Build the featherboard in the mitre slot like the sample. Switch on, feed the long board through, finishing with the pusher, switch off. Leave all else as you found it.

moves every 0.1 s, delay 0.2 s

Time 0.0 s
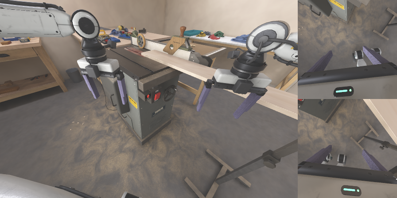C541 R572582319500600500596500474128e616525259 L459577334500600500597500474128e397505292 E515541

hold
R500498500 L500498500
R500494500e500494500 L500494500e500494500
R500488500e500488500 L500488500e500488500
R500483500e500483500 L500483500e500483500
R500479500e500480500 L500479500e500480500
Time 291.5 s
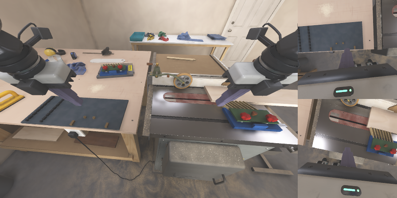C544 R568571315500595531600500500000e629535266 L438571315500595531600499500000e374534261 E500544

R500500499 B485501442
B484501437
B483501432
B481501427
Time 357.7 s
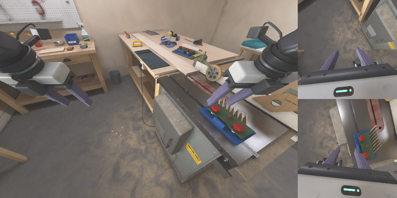C544 R567571315499595531600501501060e627540271 L437571315500595531600499500073e373533259 E500544

B517501561
B515501554
B513501546
B510500537
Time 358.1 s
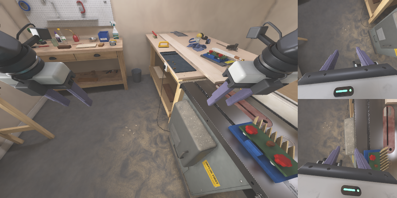C544 R567571315499595531600501500060e629540266 L437572315500595531600499500073e374533261 E500544

B507500527
R501500499 L501500500 B505500517
R502500499 L502500500 B502500507
hold
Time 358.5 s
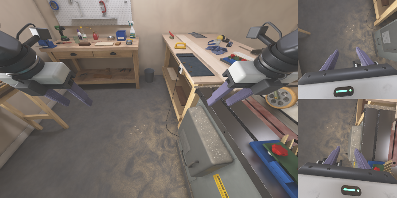C544 R567571315499595531600500500060e629540266 L437572315501595531600499500073e374533261 E500544

hold
hold
hold
hold
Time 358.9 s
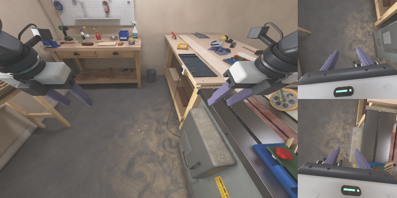C544 R568571315499595531600501500060e629540266 L438572315500595531600500500073e374533262 E500544

B502500500
B505500500
B509500500
B513500500
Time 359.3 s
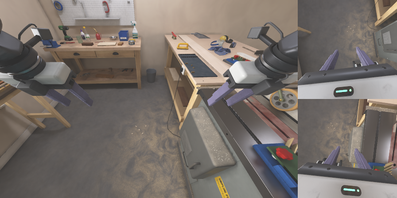C544 R568571315499595531600501501060e629540266 L438572315500595531600500500073e374533262 E500544

B516500499
B520500499
B524500499
B527500500
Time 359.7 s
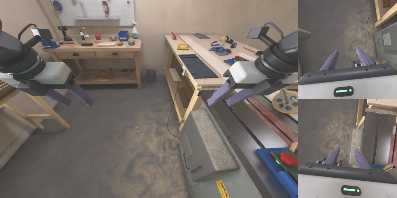C544 R568571315499595531600501501060e629540265 L438572315500595531600500500073e374533262 E500544

B530500499
B533500499
B537500499
B540500499
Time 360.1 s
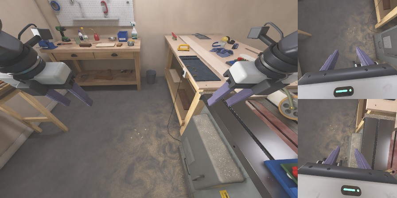C544 R568571315499595531600501501060e629540267 L438572315500595531600500500073e374533264 E500544

B543500499
B546500499
B549500499
B552500499
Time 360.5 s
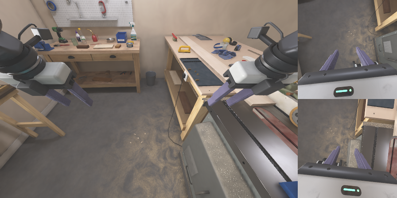C544 R568571315499595531600501500060e629540265 L438572315500595531600500500073e374533262 E500544

B555500498
B557500498
B559500498
B561500499
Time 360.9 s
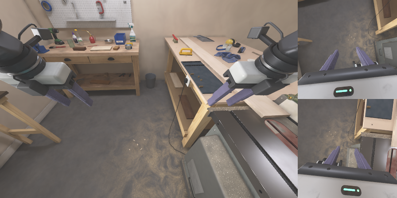C544 R568571315499595531600501500060e629540265 L438572315500595531600500500073e374533262 E500544

B563500499
B565500498
B567499498
B569499498
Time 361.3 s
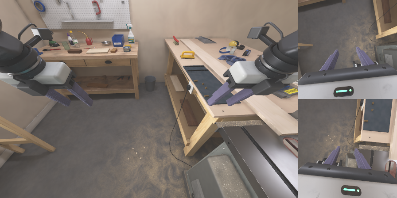C544 R568571315499595531600501501060e629540265 L438572315500595531600500500073e374533262 E500544

B571500498
B572500498
B572500498
B573500498
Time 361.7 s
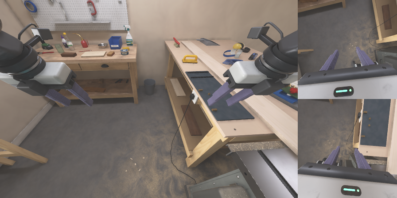C544 R568571315499595531600501501060e629540265 L438571315500595531600500500073e374533262 E500544

B574500498
B575500498
B575500498
B575500498
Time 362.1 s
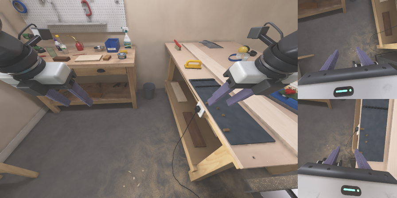C544 R568571315499595531600501501060e629540265 L438572315500595531600500500073e374533262 E500544

B575500498
B576500498
B575500498
B574500498
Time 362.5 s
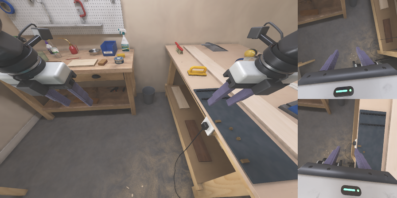C544 R568571315499595531600501500060e629540265 L438572315500595531600500500073e374533262 E500544

B574500498
B573500498
B572500498
B570500498
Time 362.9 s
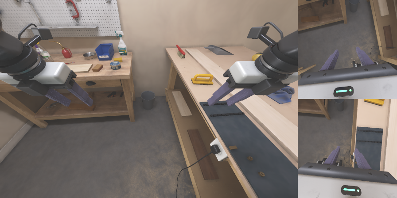C544 R568571315499595531600501500060e629540266 L438572315500595531600500500073e374533262 E500544

B569499498
B568499499
B566500499
B564500498
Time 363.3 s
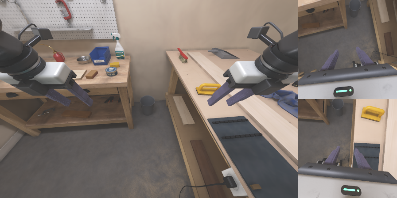C544 R568571315499595531600501500060e629540265 L438572315500595531600500500073e375533262 E500544

B562500498
B560500498
B557500499
B555500499
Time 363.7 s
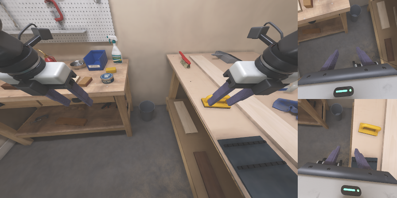C544 R568571315499595531600501500060e629540265 L438572315500595531600500500073e375533262 E500544

B552500499
B549500498
B547500498
B544500499
